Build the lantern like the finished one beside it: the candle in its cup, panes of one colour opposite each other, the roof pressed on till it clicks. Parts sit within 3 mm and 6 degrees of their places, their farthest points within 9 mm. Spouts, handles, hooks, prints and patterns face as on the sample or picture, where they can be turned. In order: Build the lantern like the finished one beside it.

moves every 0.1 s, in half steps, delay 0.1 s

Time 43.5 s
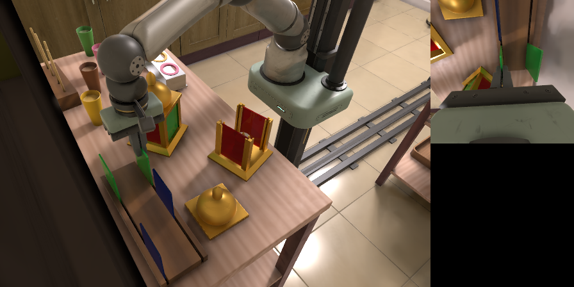C547 R464631367500600500418500442002e515569441

R542422510500512500500
R553418516500516500500
R562420516500518500500
R565424516501522499500
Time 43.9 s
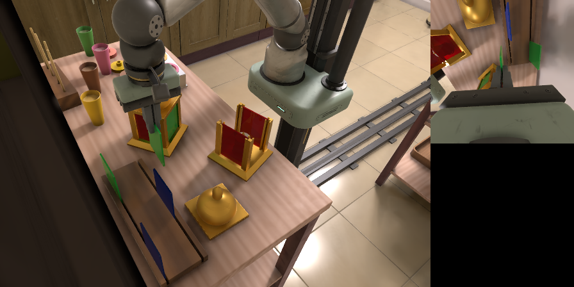C547 R475613369499600499412499452002e523559446

R573436516501532499500
R579452519500540500500
R580472521500546500500
R577490518501550499500
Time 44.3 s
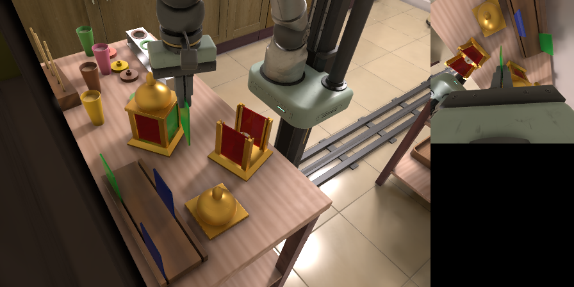C547 R492602373500600500402499479002e534549453

R574500518501550499500
R574500518500550500500
R574498518500550500500
R574500518500550500500
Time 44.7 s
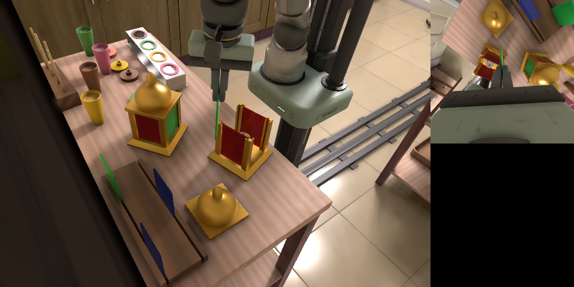C547 R509602377500600500402500518002e544542460

R574500518500552500500
R573498519500550500500
R565500516499544499500
R552504511500536497500
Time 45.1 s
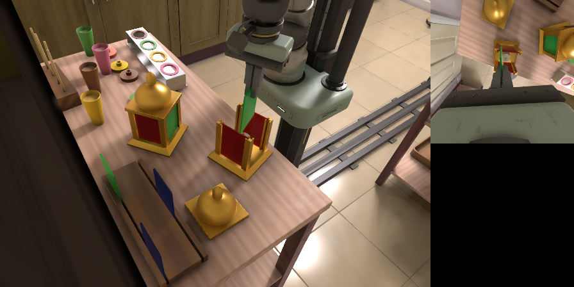C547 R524602381499600499415500552002e552538467

R531512507501522499500
R514518503500510500500
R504514502
hold
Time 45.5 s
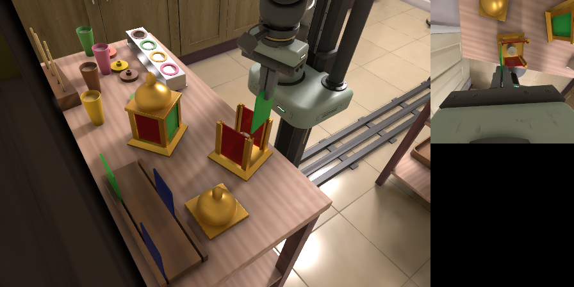C547 R529605382500600500421500562002e554537469

hold
hold
R500506500
R499514499
R499520499
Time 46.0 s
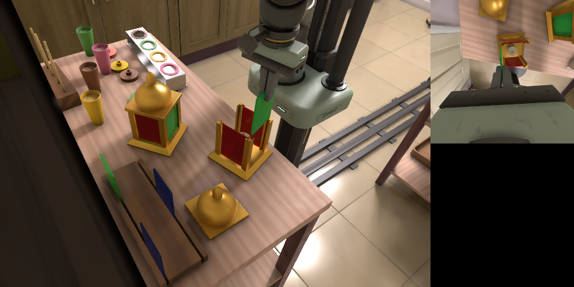C547 R529606382500600500421500561002e554537468

R500522500
R500524500
R500530500
R500544500
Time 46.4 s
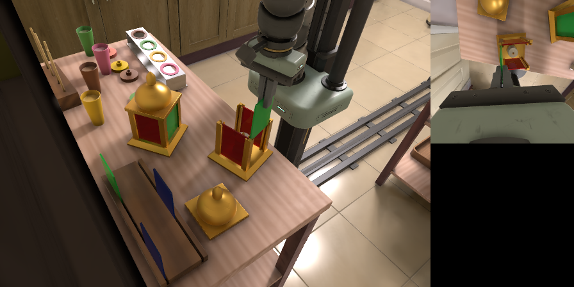C547 R529612382500600500421500561002e554538467

R500556500
R500562500
R500564500
R500556500
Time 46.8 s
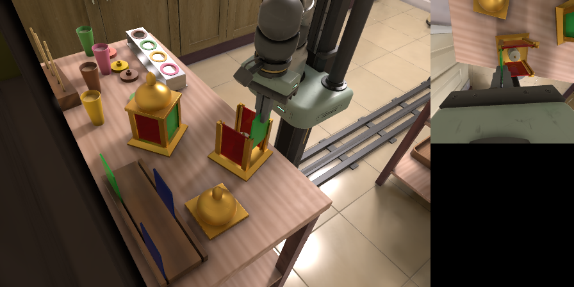C547 R529624382500600500421500561002e552539465

R500544500
R500530500
R500520500
R500510500
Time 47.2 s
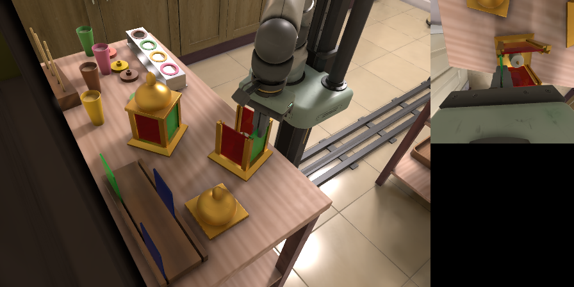C547 R529633382500600500421500561002e551540462

hold
hold
R500500500500500500520
hold
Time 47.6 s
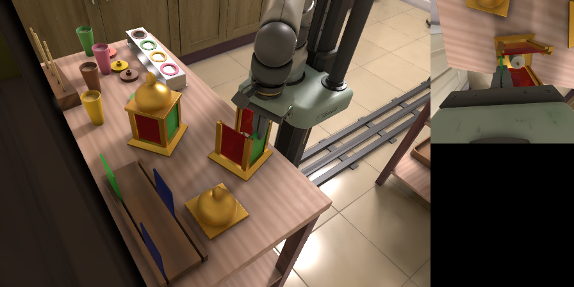C547 R529634382500600500421500561021e551540462

hold
hold
R500494500
R501482501
R496462498
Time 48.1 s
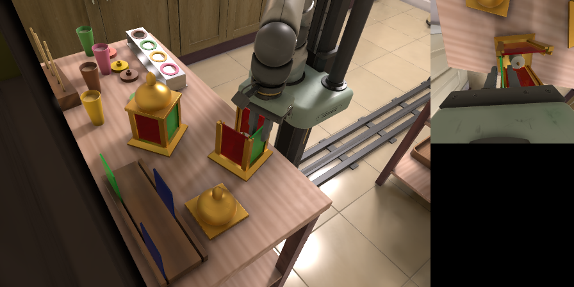C547 R529633382500600500421500561022e552540463

R487442495499502501500
R462448489497504503511
R428474477493508507500
R405500466491510508520
